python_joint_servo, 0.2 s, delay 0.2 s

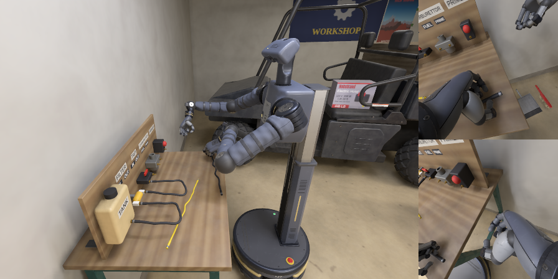R joints 47 44 -38 74 91 -79 22, 566 -232 76, -47 60 -64, 88 24 -42, 10, tips 17 29 107, 17 65 108, 7 44 74, -10 40 66, -21 39 60. L joints 57 15 -93 117 16 -92 115, 411 -73 14, 5 -31 -95, -99 -16 0, 11, tips 18 -29 107, 17 -65 108, 7 -43 75, -10 -40 66, -21 -39 59. Torso joints 742. Base. Camera 375 1025 655, 4 -90 -44, -100 -3 -2
right.servo_j([0.817, 0.760, -0.661, 1.290, 1.592, -1.383, 0.383])
right.gripper.move(0.010)
right.move_thumb(0.017, 0.029, 0.107)
right.move_index(0.017, 0.065, 0.108)
right.move_middle(0.007, 0.044, 0.074)
right.move_ring(-0.010, 0.040, 0.066)
right.move_little(-0.021, 0.039, 0.060)
left.servo_j([0.998, 0.263, -1.629, 2.037, 0.276, -1.602, 2.002])
left.gripper.move(0.011)
left.move_thumb(0.018, -0.029, 0.107)
left.move_index(0.017, -0.065, 0.108)
left.move_middle(0.007, -0.043, 0.075)
left.move_ring(-0.010, -0.040, 0.066)
left.move_little(-0.021, -0.039, 0.059)
torso.move(0.742)
base.move(0.000, 0.000, 0.000)

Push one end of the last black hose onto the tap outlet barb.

right.gripper.move(0.011)
right.move_index(0.017, 0.066, 0.108)
right.move_little(-0.021, 0.039, 0.059)
left.servo_j([0.969, 0.257, -1.650, 1.996, 0.239, -1.565, 2.007])
left.gripper.move(0.004)
left.move_thumb(0.018, -0.034, 0.106)
left.move_index(0.018, -0.060, 0.108)
left.move_middle(0.006, -0.043, 0.075)
